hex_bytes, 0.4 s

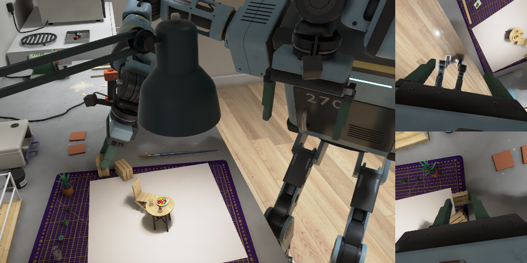R -239 541 710, -45 88 -12, -23 1 97, 43. L 174 312 507, 0 100 0, -85 0 52, 110. Camera 593, 0 55 84, 100 1 0

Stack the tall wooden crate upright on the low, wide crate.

8018028BE7FA7FB7FFA8D800800800800800800000
